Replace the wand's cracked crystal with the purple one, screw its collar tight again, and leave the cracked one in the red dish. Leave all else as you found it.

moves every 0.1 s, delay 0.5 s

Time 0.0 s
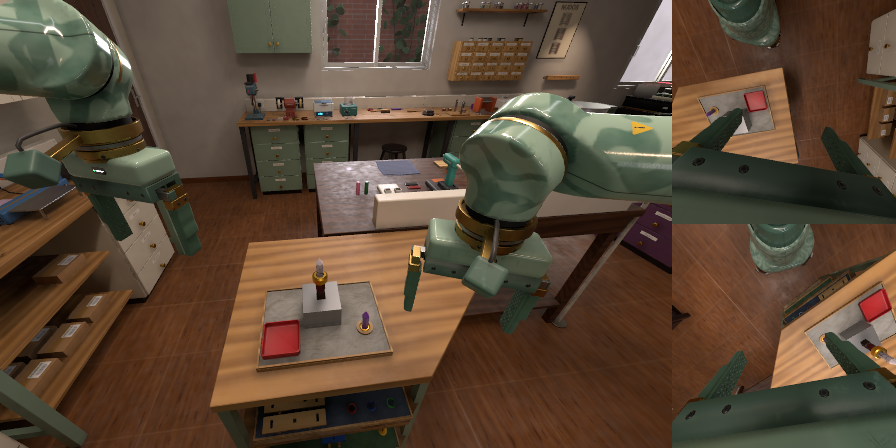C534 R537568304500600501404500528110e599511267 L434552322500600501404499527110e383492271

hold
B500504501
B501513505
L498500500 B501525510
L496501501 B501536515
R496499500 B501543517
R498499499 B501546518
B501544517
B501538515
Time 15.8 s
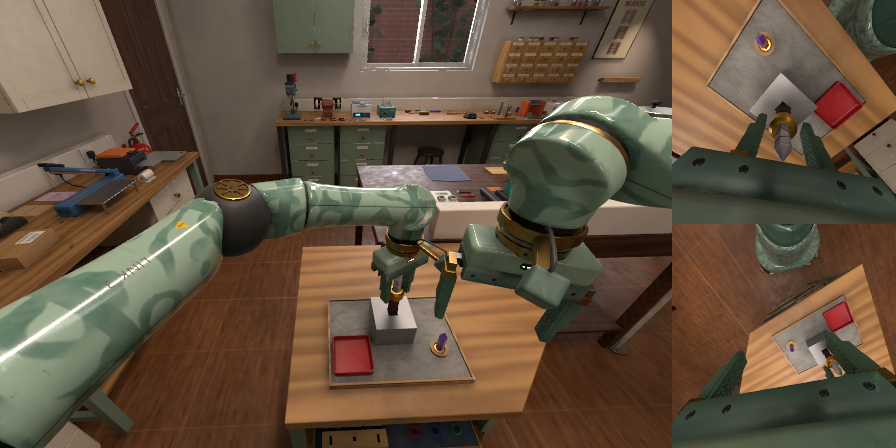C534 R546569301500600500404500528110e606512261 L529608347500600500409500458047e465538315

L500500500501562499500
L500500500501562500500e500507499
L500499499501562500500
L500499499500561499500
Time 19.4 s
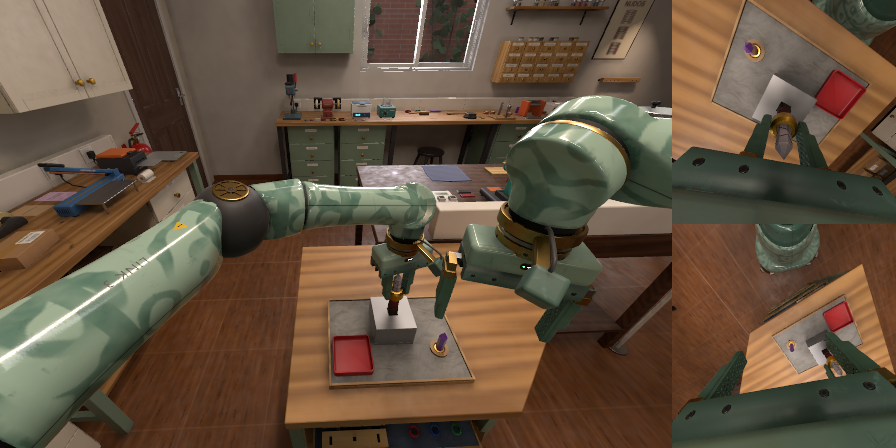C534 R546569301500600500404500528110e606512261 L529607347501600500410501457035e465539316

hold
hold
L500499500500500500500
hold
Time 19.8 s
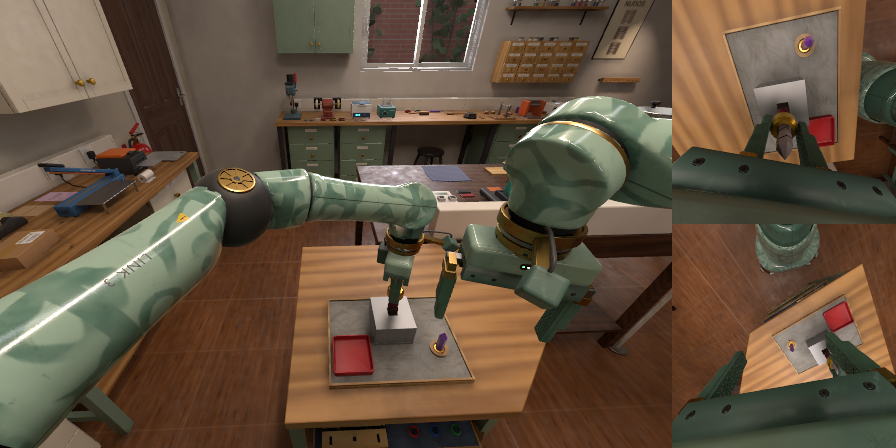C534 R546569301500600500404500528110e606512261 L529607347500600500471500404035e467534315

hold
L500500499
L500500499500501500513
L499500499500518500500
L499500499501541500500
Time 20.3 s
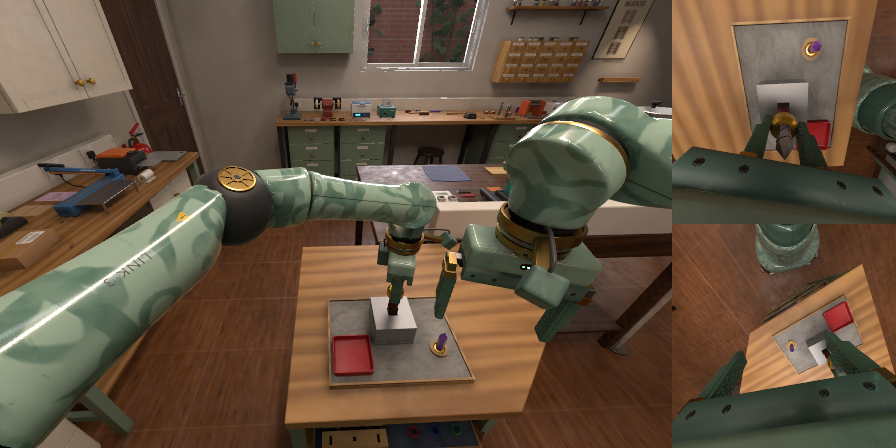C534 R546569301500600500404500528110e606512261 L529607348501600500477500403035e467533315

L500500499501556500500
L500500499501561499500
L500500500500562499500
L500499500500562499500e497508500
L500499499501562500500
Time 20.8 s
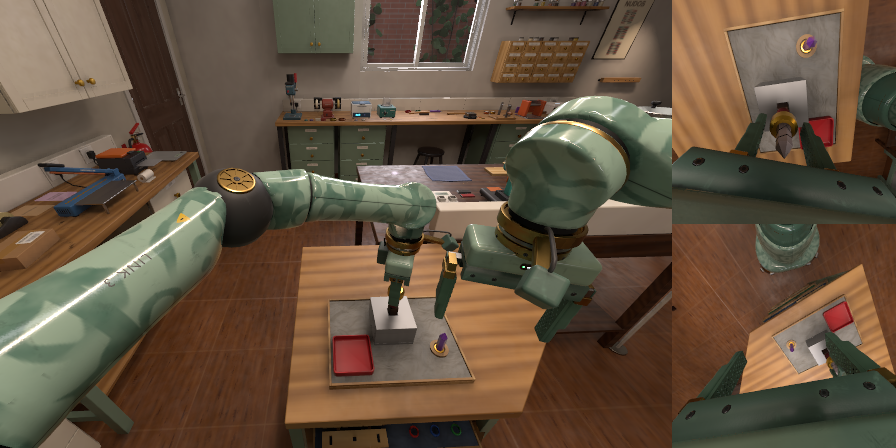C534 R546569301500600500404500528110e606512261 L529608347500600500460500408048e467534315

L500499499501562500500
L500500499500561499500
L500500500500561499500
L500500500501562499500
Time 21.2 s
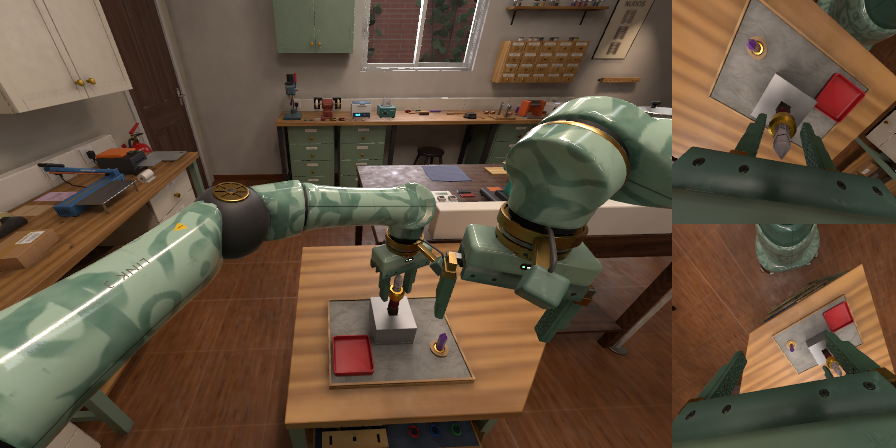C534 R546569301500600500404500528110e607512261 L529608347500600500404500472048e465539316

L500499500501562499500e499507500
L499499499501562499500
L499499500501561500500
L500500500501561500500
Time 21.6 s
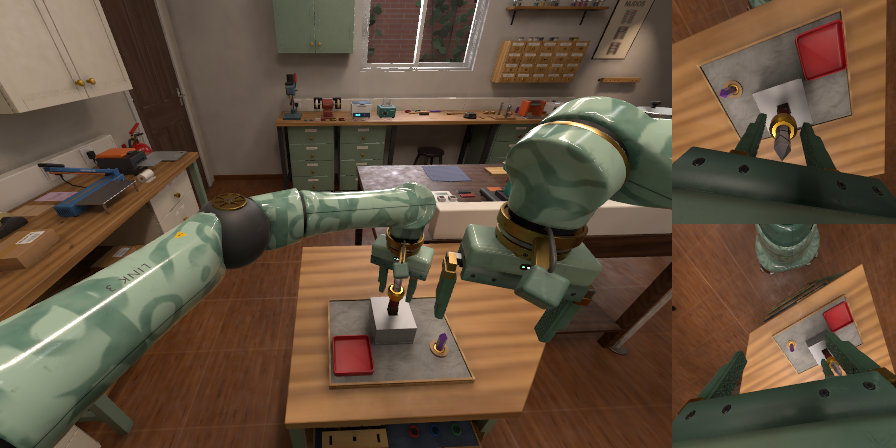C534 R546569301500600500404500528110e606512261 L529608347500600500418500558048e465543316

L500500500501562499500
L500499499501562499500
L500500500501562500500e501505498
L500500500501561500500
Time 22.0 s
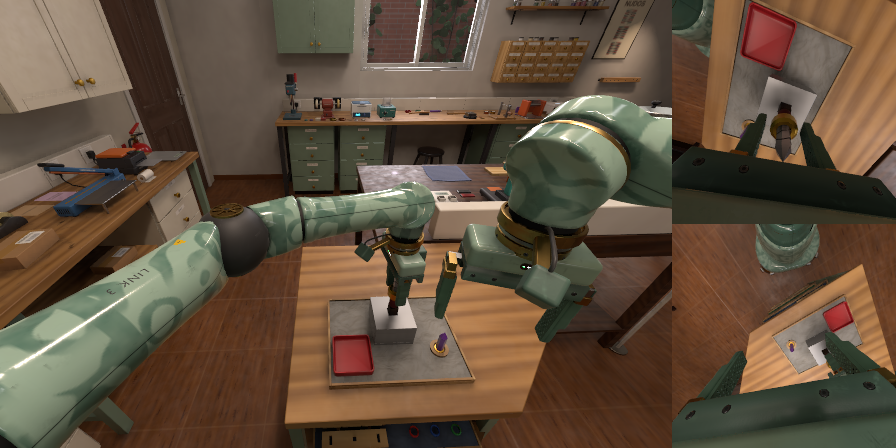C534 R546569301500600500404500528110e606512261 L529607347500600500495500600048e464547316

L500499499501561499500
L500499499501551499500
L499500500501536500460
L500500500500513500460
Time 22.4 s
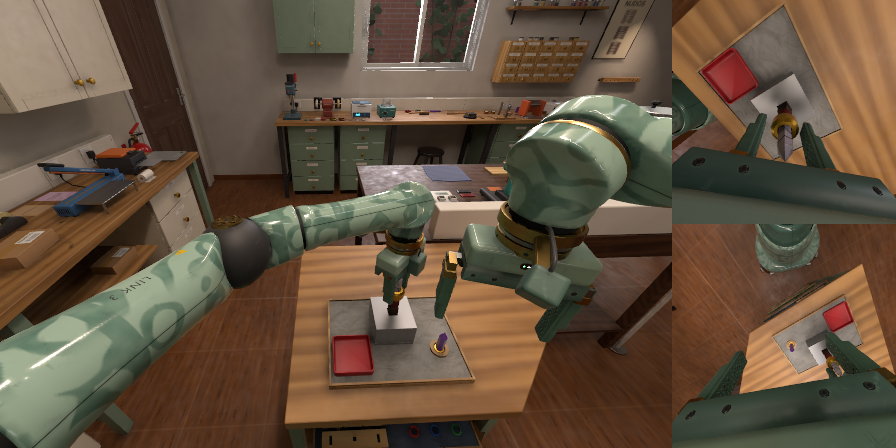C534 R546569301500600500404500528110e606512261 L529608347500600500575500567048e464551315

L500500500500491500490
L500500500500468500490
L500499499500450500490
L500500499499441501500
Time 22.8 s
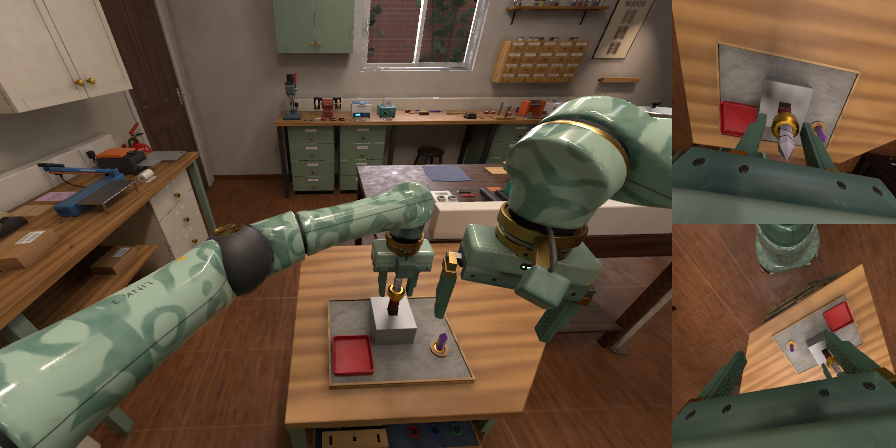C534 R546569301500600500404500528110e606512261 L529608347500600500600500494047e464554314

L500500500499439501500e500489501
L500500500499438501500
L499500499499438500500
L499500499500438500500
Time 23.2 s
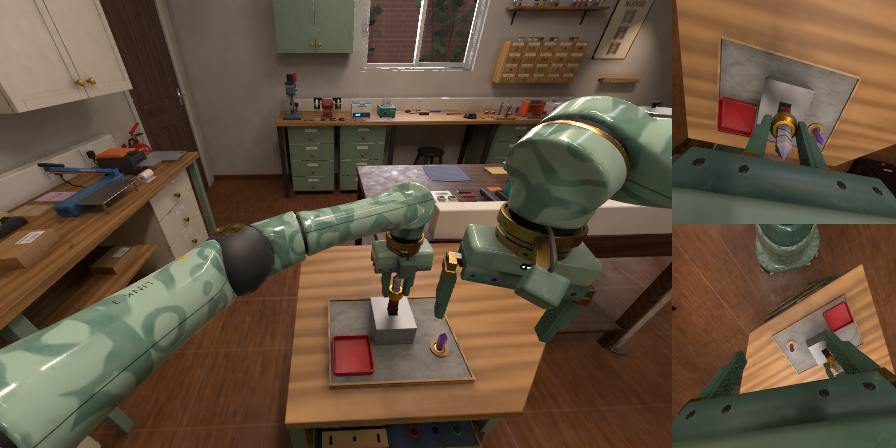C534 R546569301500600500404500528110e606512261 L529608347500600500599500517034e464554314

L499500499499438501500
L499500499499438501500
L500500499499438501500
L499500499499438501500
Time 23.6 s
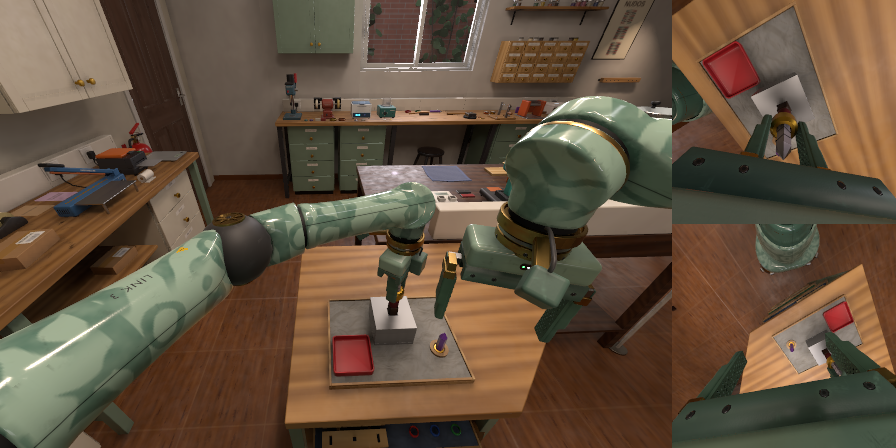C534 R546569301500600500404500528110e606512261 L529608347500600500549500587034e464550315

L499500499498438501500e502488500
L499500499499439501500
L499500499499439501500
L499500499499438501500
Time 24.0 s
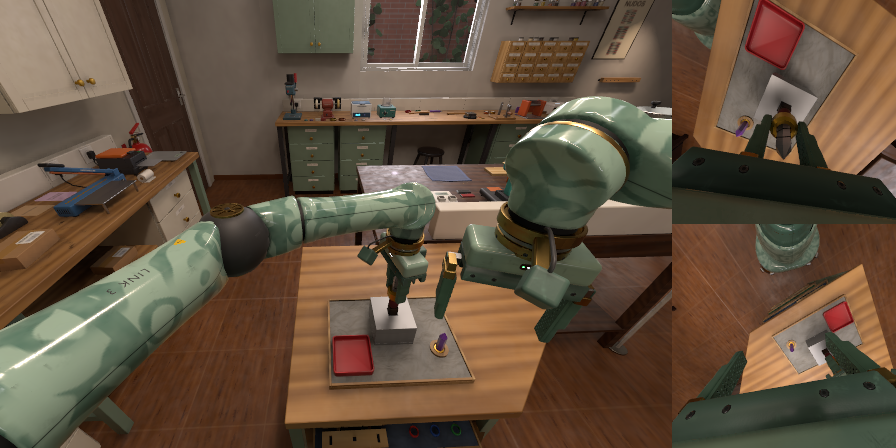C534 R546569301500600500404500528110e606512261 L529608347500600501462499593034e464547316

L499500499499438501500
L499500499499438501500
L499501499499438501500
L499501499499439502500e506486496
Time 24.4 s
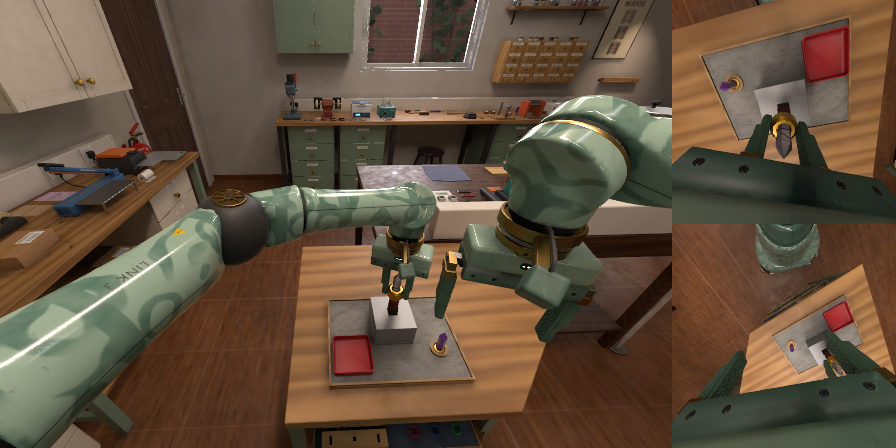C534 R546569301500600500404500528110e606512261 L529607347500600500404500529034e464542316

L499501499499440502500
L499501499499456502500
L499501498499480501500
hold
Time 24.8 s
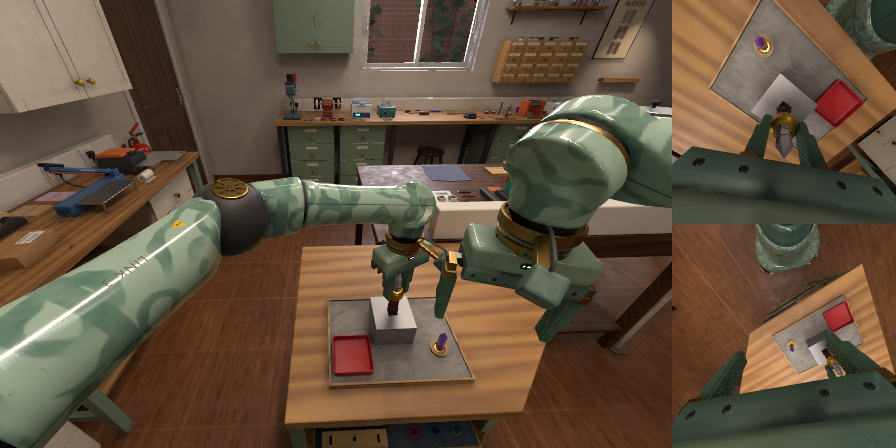C534 R546569301500600500404500528110e606512261 L529607347501600500418501442034e465538316

hold
L500499499500500500500
hold
hold
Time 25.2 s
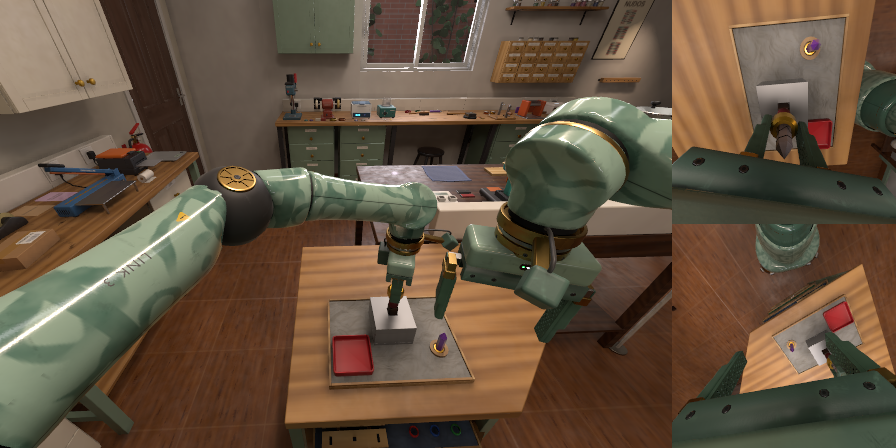C534 R546569301500600500404500528110e606512261 L529607348500600501476501403034e467533315

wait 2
L499500499499525500513
L499500499500550500500
L499500499500561500500
L499500499501562500500
L500500500501562499500e497509501
L500500500500562499500
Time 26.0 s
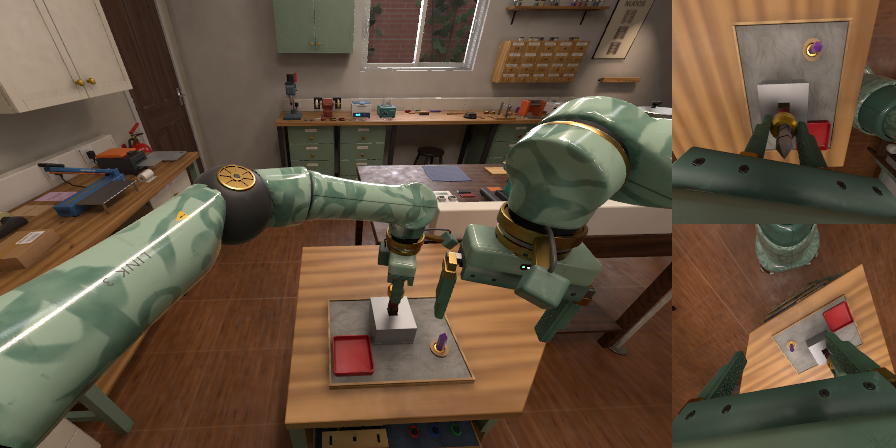C534 R546569301500600500404500528110e606512261 L529607347500600501478501403034e467533315

L500499500500562499500
L499500499501562500500
L500499499501562500500
L500499500501561499500
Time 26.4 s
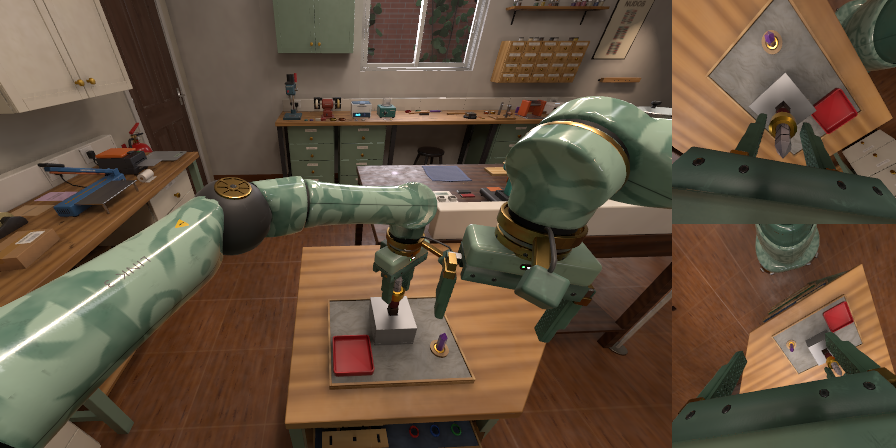C534 R546569301500600500404500528110e606512261 L529608347500600500415500448047e465538315

L500500500500561499500e499507500
L499500500501562500500
L500499500501562500500
L500499499501562499500
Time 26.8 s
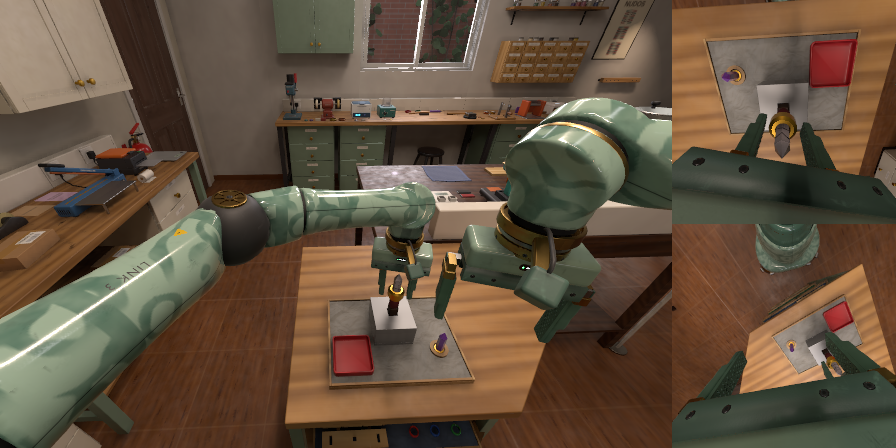C534 R547569301500600500404500528110e606512261 L529608347500600500406500534047e464543316

L500499499501561499500
L500500500501561500500
L500500500501562500500
L500500500500562499500e501505499
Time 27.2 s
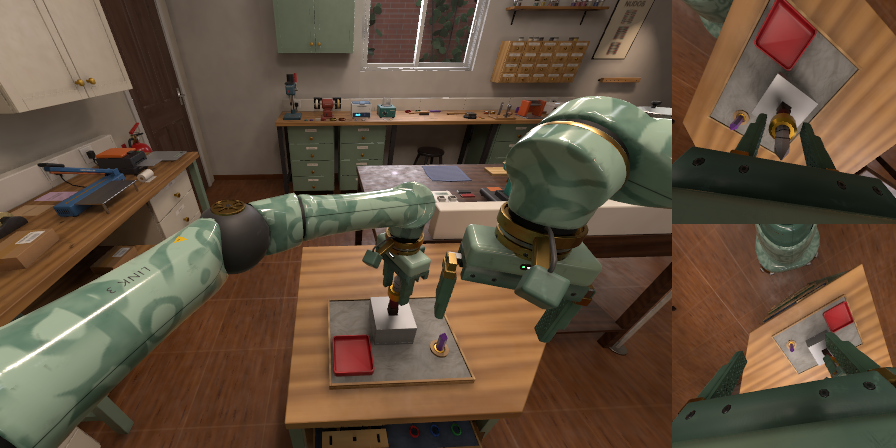C534 R546569301500600500404500528110e606512261 L529607347500600500468500595047e464546316

L500499500501562499500
L500499499501559499500
L500500499501546500500
L500500500501529500460
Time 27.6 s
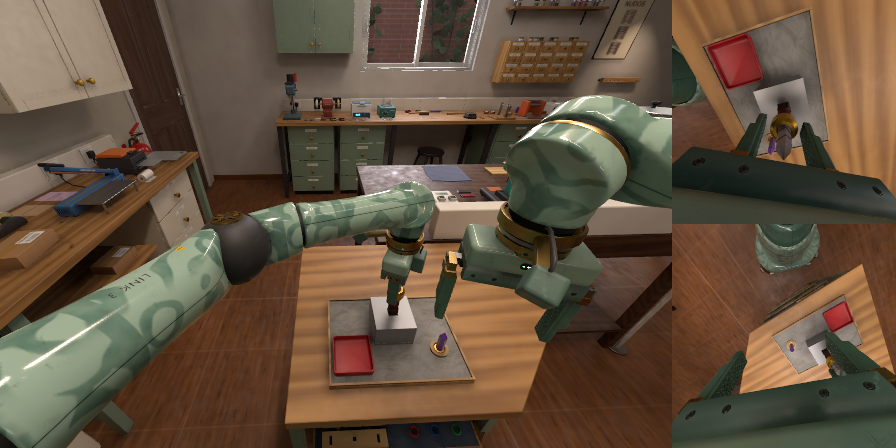C534 R546569301500600500404500528110e607512261 L529607347500600500554500584047e464550315

L500500499500506500460
L499499499500485500465
L500499500500463500500
L500499500499447500500
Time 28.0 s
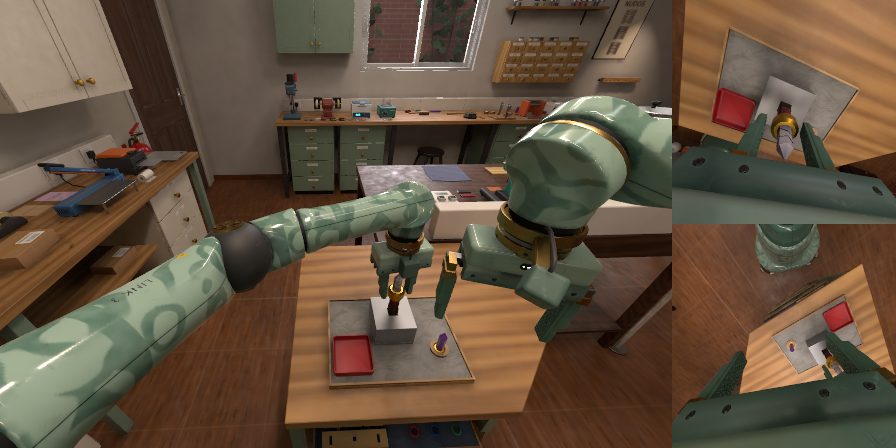C534 R546569301500600500404500528110e607512261 L529607347500600500599500511047e464553315

L500499499499439501500
L499499499499438501500
L499499499499438501500
L499499499499438501500e499489501
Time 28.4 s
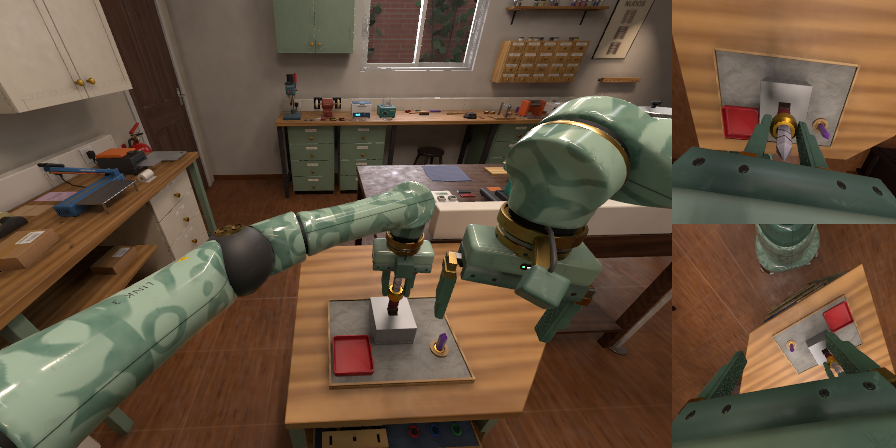C534 R546569301500600500404500528110e606512261 L529608347500600500600500497035e464554314

L499499499499438501500
L500499499499438501500
L500500499499438501500
L500500499499438500500
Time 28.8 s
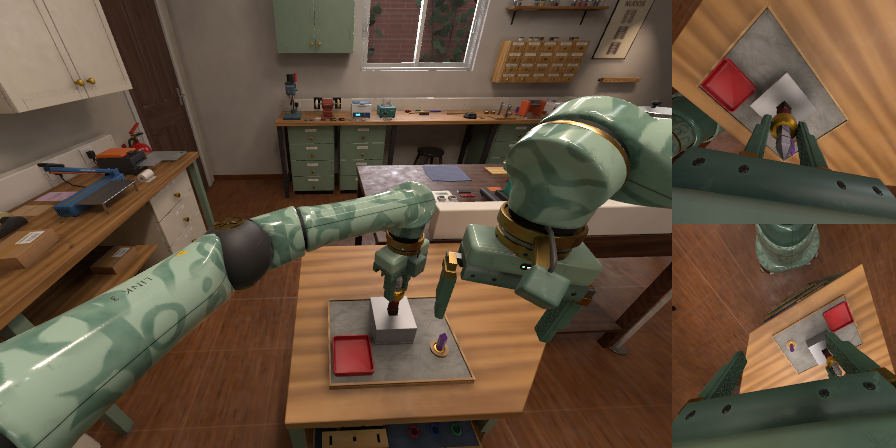C534 R546569301500600500404500528110e606512261 L529607347500600500570500571035e464551315

L500500499499439500500
L499500499499439500500e501488501
L499500499499438500500
L499500500499438500500
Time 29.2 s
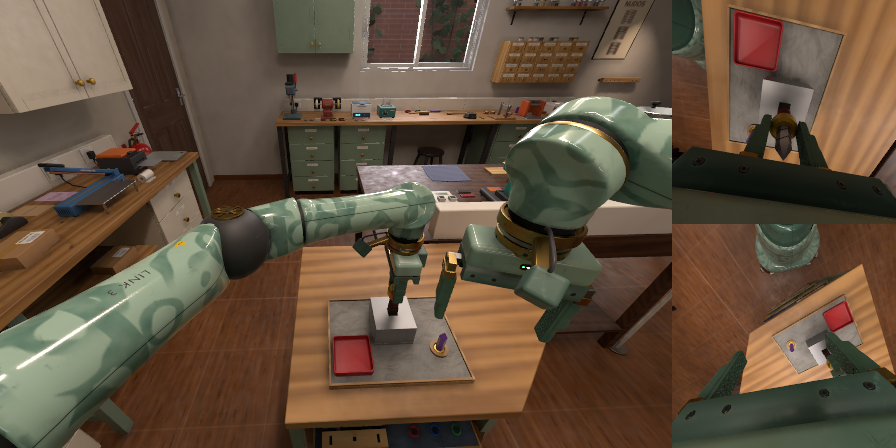C534 R546569301500600500404500528110e606512261 L529607347500600500488500599035e464547316

L499500500499438501500
L499500500499438501500
L499500499499438501500
L499500499499439501500
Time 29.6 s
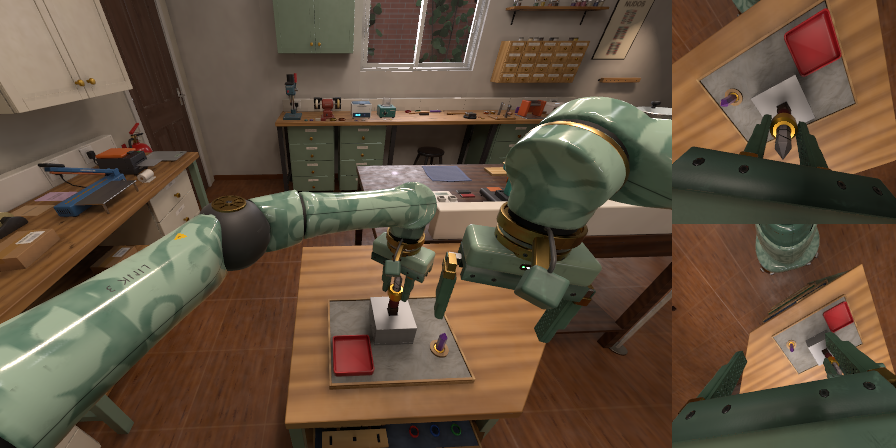C534 R546569301500600500404500528110e606512261 L529607347500600500415500553035e465543316

L499500499499439501500e505486498
L499500500500442501500
L499495500500463501500
L499490499500486501500
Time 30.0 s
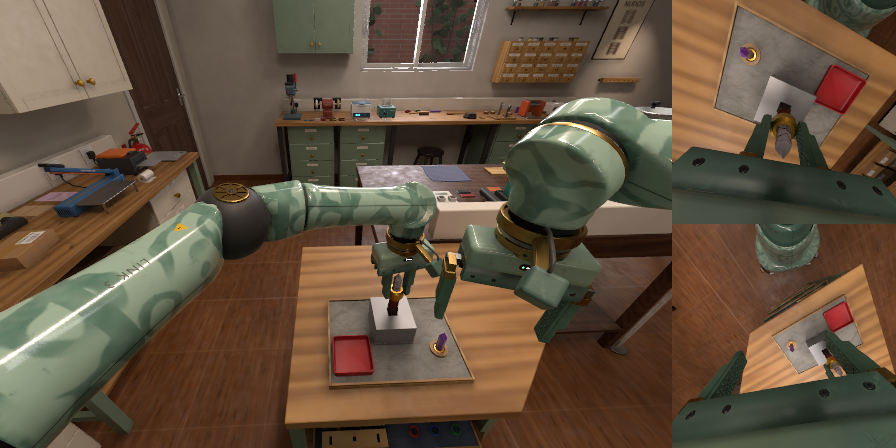C534 R546569301500600500404500528110e606512261 L529607347500600500406500466035e465539316

L499488499
L500490499
L500494500
hold
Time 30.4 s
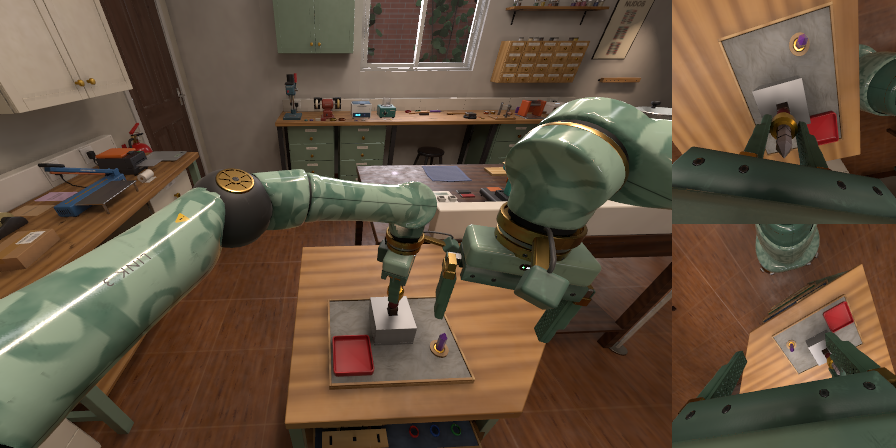C534 R546569301500600500404500528110e606512261 L529607347500600500473500404035e467533315

hold
L500499499
hold
hold
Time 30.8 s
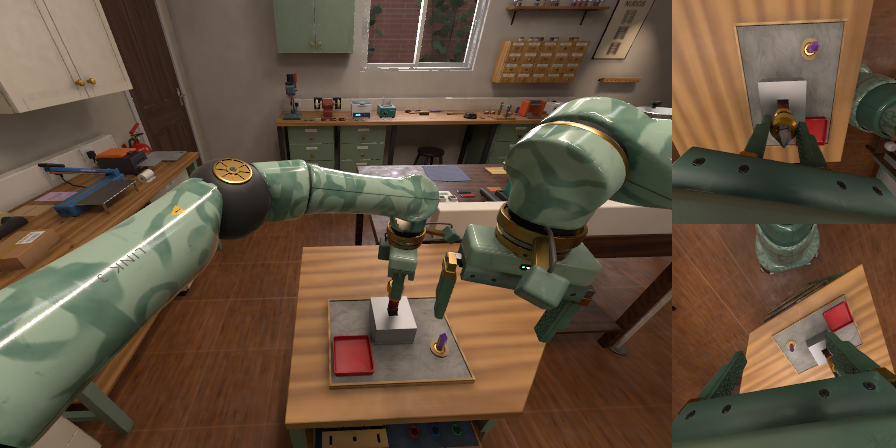C534 R546569301500600500404500528110e606512261 L529603347500600500478500403035e467531315

L500494500
L500487500
L499474499
L498464499
L495467500
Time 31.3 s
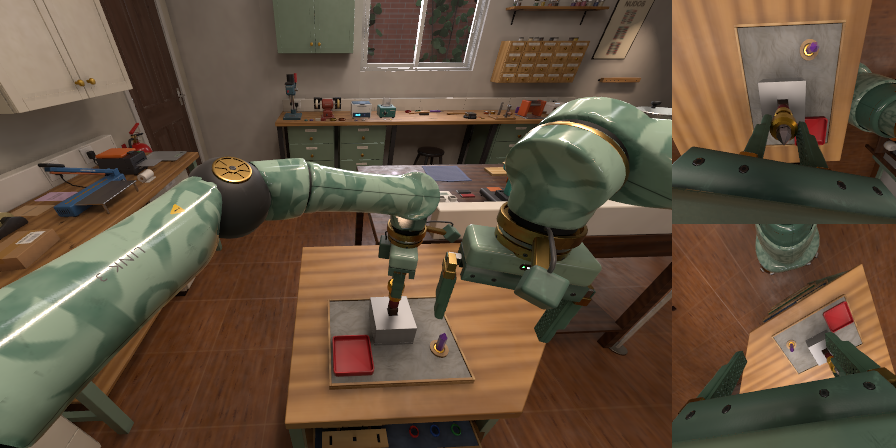C534 R546569301500600500404500528110e606512261 L529603347500600500477500403035e467531315

R499500500500501500460 L489477500e490483500
R497502506500504500460 L474488502e475483504
R494505514500509500460 L458495503
R488511529500514500476 L447499505
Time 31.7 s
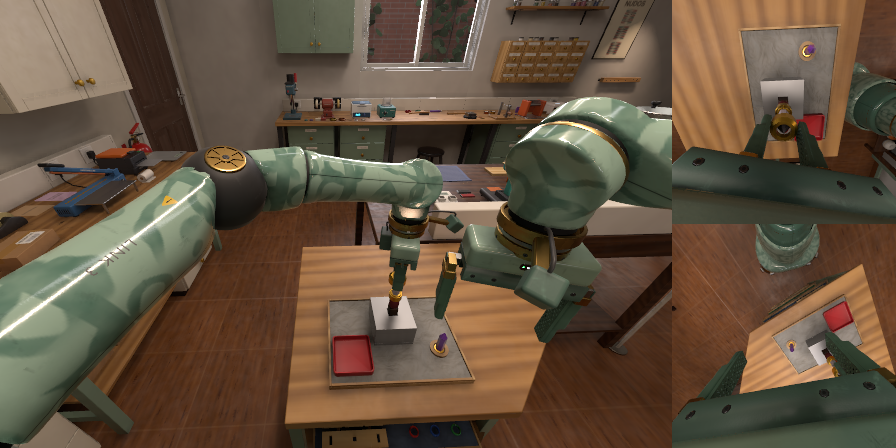C534 R546569301500600500404500528110e606512261 L529595347500600500477500403035e466528314

R483516543500518500500 L444499505
R480520550500521499500 L443500505
R480520552501521499500 L444500505
R480520552501521500500 L444499505
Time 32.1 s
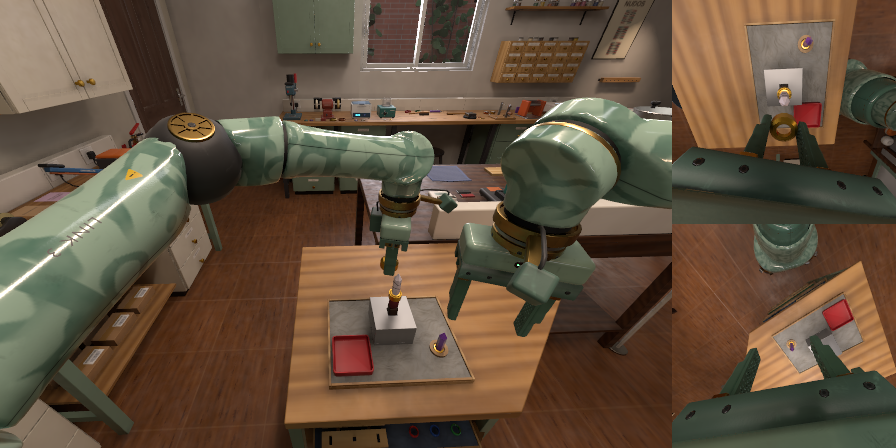C533 R546569303500600500405500532055e605512261 L521587348500600501477501403035e460519315

R480520552501521500500 L444500504
R481520549502521500500 L444500505
R483518543502520500500 L445500505
R489513528501514500500 L454499504
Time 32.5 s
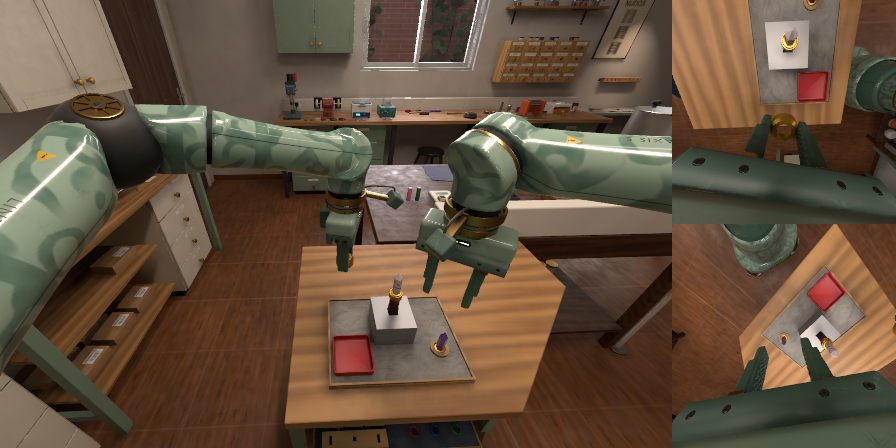C534 R539576320500600499417501556046e595516271 L499586350500600500477500403035e438516316

R495509513501507500500 L466499502
R499505504502503500500 L483499501
R500504501 L495499500
R501502500
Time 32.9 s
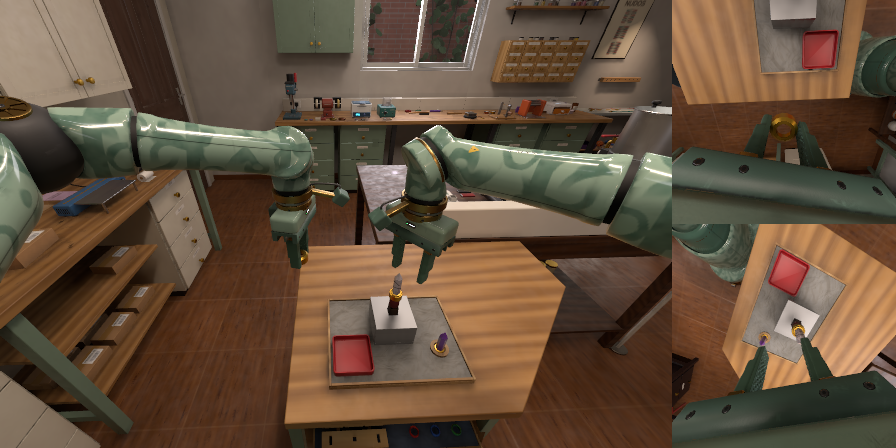C534 R531584341500600499438501578046e576524282 L475587352500600500477500403035e418516314

R500501500
hold
hold
hold
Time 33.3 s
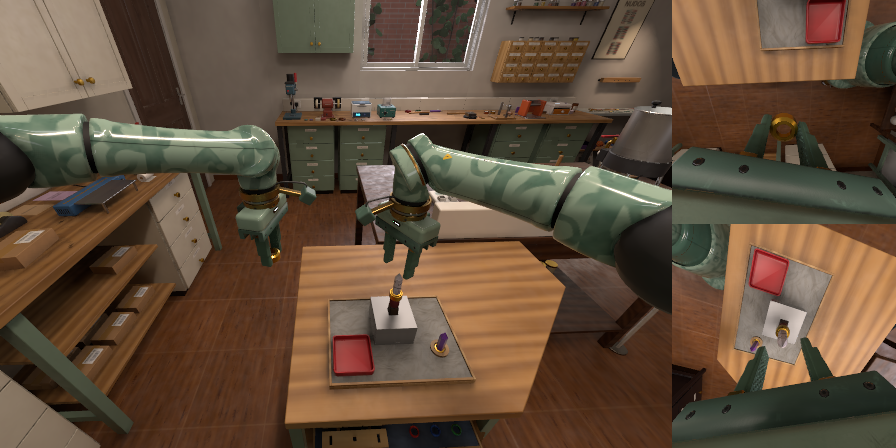C534 R529588347500600500446500584046e566528285 L463586353500600500477500403035e407518310

hold
hold
hold
hold
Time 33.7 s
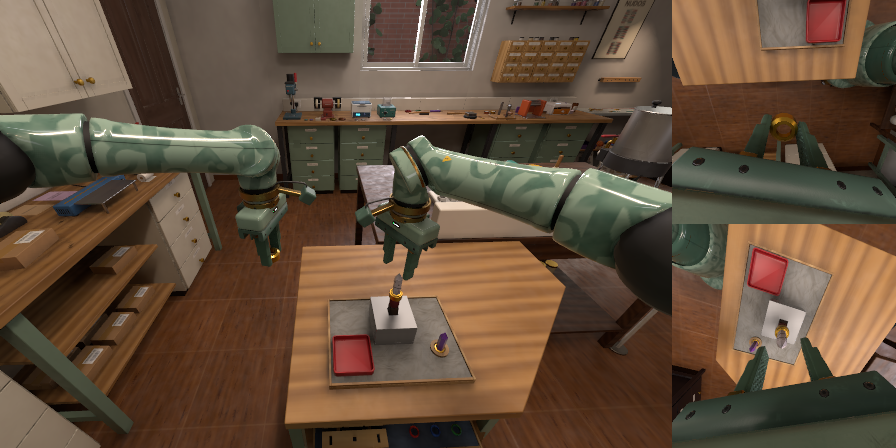C534 R529589347500600500446500584046e567529285 L463586353500600500477500403035e407517310

R500499499
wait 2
R502502499500501500500
R503506498
R504514498500501500500
R504521498
R502525498
R501523499
R500517500
R500509500500500500464
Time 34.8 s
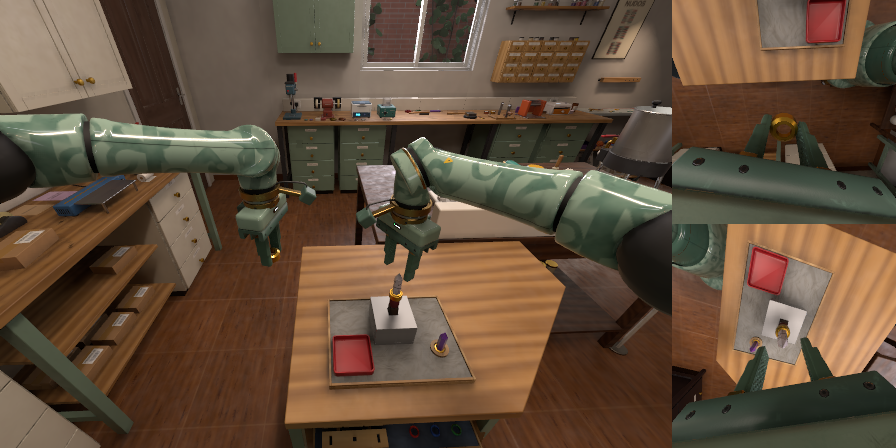C534 R530590347500600500447500585046e568529285 L463586353500600500477500403035e407517310

R500504499
hold
hold
R500499499
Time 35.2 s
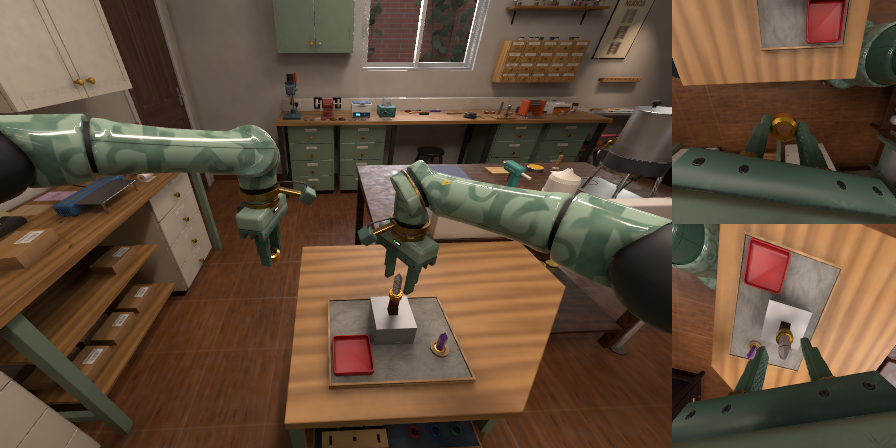C534 R531600346500600500448500585046e568535285 L463586353500600500477500403035e407517310

R500494500500500500495
R500488500
R500477499
R499470497
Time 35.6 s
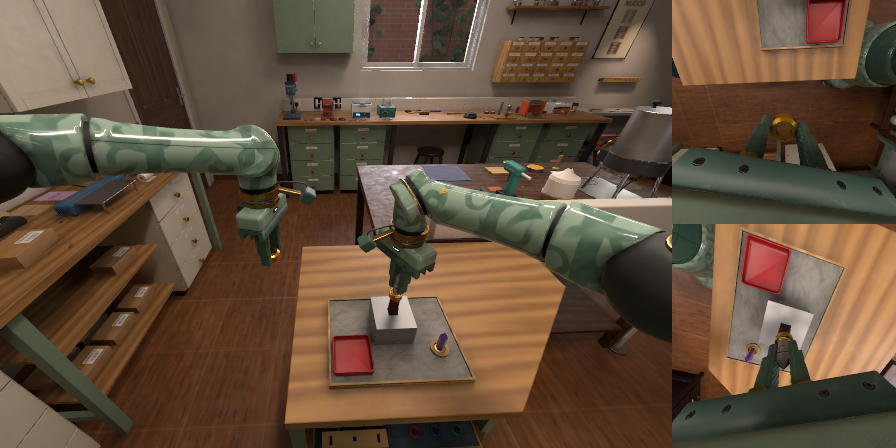C534 R531602346500600500448500585014e568536285 L463586353500600500477500403035e407517310

R492474493
R484484486
R473494478
R465502471
R461519468
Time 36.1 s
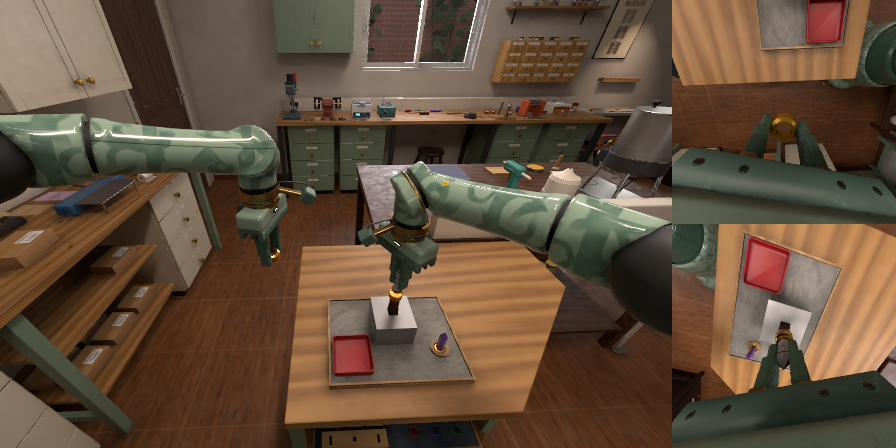C534 R531597346500600500448500585014e569533285 L463586353500600500477500403035e407517310

R463534469
R472545476
R481550484e492534502
R491551492e493536500
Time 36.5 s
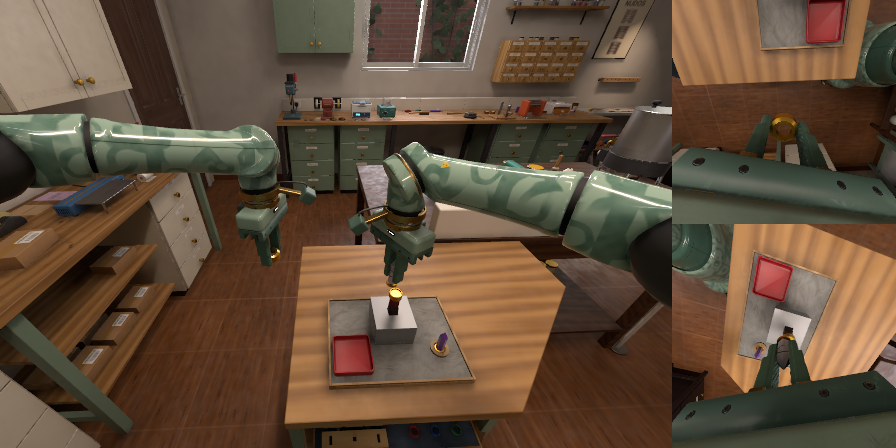C534 R524590341500600500448500585014e569528284 L463586353500600500477499403035e407517310

R497548497
R500536499
R500522500
R500508500
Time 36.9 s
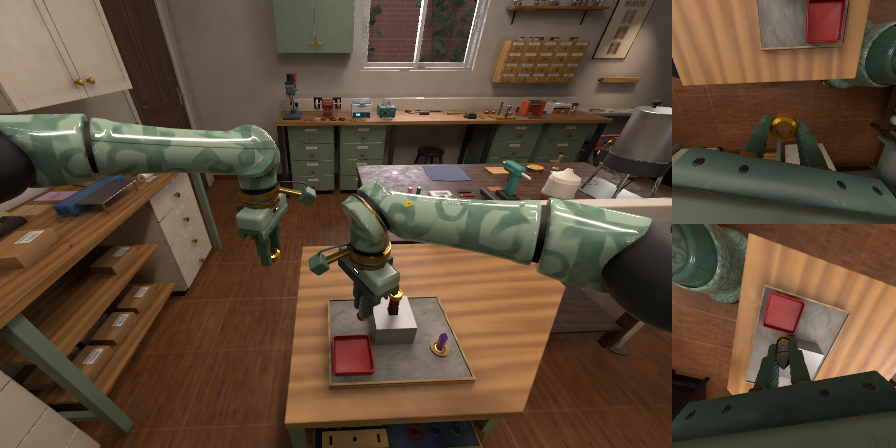C534 R510602330500600500448500585014e566534286 L463586353500600500477500403035e407517310

hold
R500499499
hold
hold
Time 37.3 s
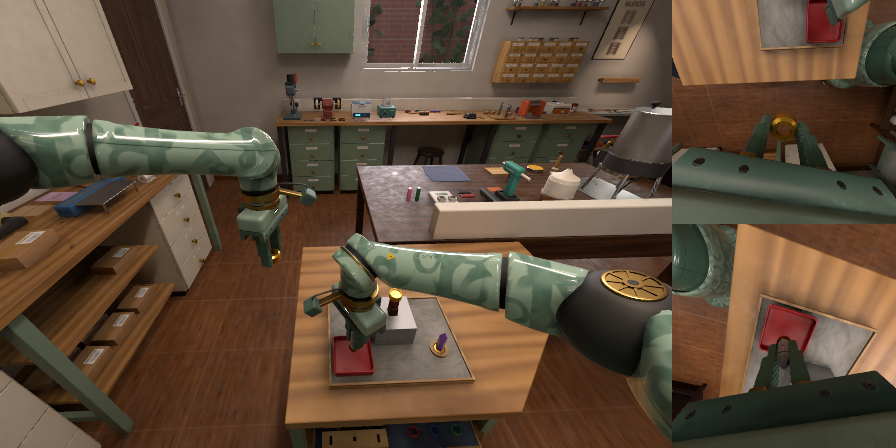C534 R507623328500600500448500585014e563548286 L463587353500600500477500403035e407518310

R500502499
R500505499
R500510499
R500514500
R500513500
